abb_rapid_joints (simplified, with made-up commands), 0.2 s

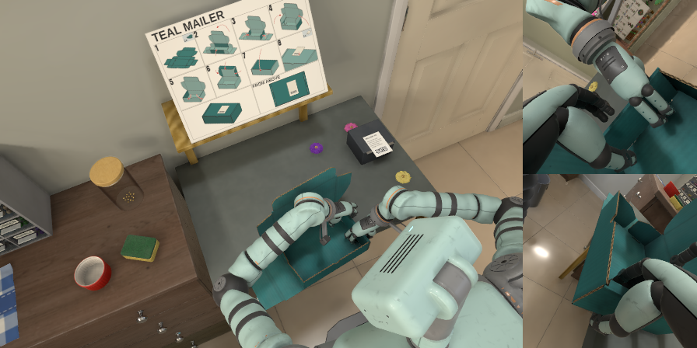R joints 43 52 -44 124 88 -77 11, 395 -96 783, -1 -3 -100, 22 97 -3, 28, tips 12 19 104, 17 60 105, 3 60 105. L joints 65 30 -50 105 88 -78 11, 452 -59 844, 7 -6 -100, -9 99 -7, 52, tips 12 -7 104, 17 -72 105, 3 -72 105. Torso joints 177. Base. Camera 41 224 1876, 54 -10 -84, -35 -93 -12
T_ROB_R: MoveAbsJ [43.3,52.0,-44.0,124.2,87.7,-77.3,10.7], v10, fine, tool0;
T_ROB_R: g_MoveTo 27.7;
T_ROB_R: Set_thumb [12.1,19.5,104.4];
T_ROB_R: Set_index [17.4,59.6,105.4];
T_ROB_R: Set_middle [3.1,59.9,105.1];
T_ROB_L: MoveAbsJ [64.8,29.8,-50.2,105.4,87.5,-78.2,11.1], v10, fine, tool0;
T_ROB_L: g_MoveTo 52.0;
T_ROB_L: Set_thumb [12.5,-7.1,104.3];
T_ROB_L: Set_index [17.4,-71.8,105.1];
T_ROB_L: Set_middle [3.3,-71.6,105.1];
Set_torso [177.5];
Set_base [0.0,0.0,0.0];

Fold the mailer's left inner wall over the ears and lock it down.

T_ROB_R: MoveAbsJ [43.3,51.9,-44.0,124.2,87.6,-77.3,10.8], v10, fine, tool0;
T_ROB_R: g_MoveTo 37.0;
T_ROB_R: Set_thumb [13.1,12.5,104.4];
T_ROB_R: Set_index [17.4,65.6,105.4];
T_ROB_R: Set_middle [3.1,65.9,105.1];
T_ROB_L: MoveAbsJ [64.0,32.3,-49.7,108.5,87.1,-78.4,10.0], v80, fine, tool0;
T_ROB_L: g_MoveTo 60.3;
T_ROB_L: Set_thumb [12.5,-1.1,104.3];
T_ROB_L: Set_index [17.4,-77.8,105.1];
T_ROB_L: Set_middle [3.3,-77.6,105.1];
